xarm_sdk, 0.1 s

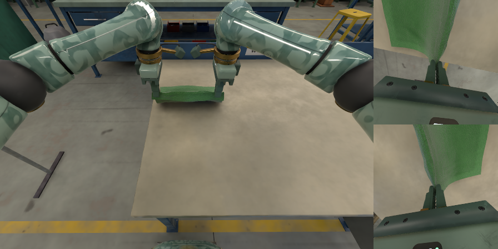R 595 -108 927, 1 1 -100, 100 0 1, 4. L 597 105 927, 1 3 -100, -100 0 -1, 4. Base. Head 0 52. Camera 186 0 1265, 62 0 -78, 0 -100 0
right.set_servo_cartesian([594.7, -107.8, 927.1, 179.2, -0.4, 90.0])
right.set_gripper_position(32)
left.set_servo_cartesian([597.0, 105.1, 927.0, -179.7, 1.5, -90.1])
left.set_gripper_position(33)
base.move(0.0, 0.0, 0.0)
head.move(-0.1, 51.5)

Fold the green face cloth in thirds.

right.set_servo_cartesian([590.7, -108.9, 932.2, 179.7, -0.3, 90.0])
right.set_gripper_position(0)
left.set_servo_cartesian([592.8, 104.1, 932.4, -180.3, 1.5, -89.9])
left.set_gripper_position(0)
base.move(0.0, -0.1, 0.0)
